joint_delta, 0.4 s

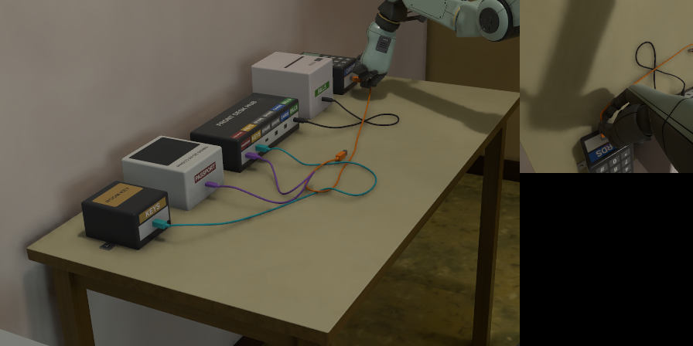R joints 44 39 57 17 -79 -158, 639 -475 52, 55 -55 -63, -4 74 -67, 0, tips 28 61 143, 28 81 151, 7 49 77, -13 45 71. Torso joints 665. Base. Camera 340 1756 805, 24 -88 -42, -97 -24 -5

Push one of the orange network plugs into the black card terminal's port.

R497524455501519496500t505514493i499486497m500500500r500500500 B500500500
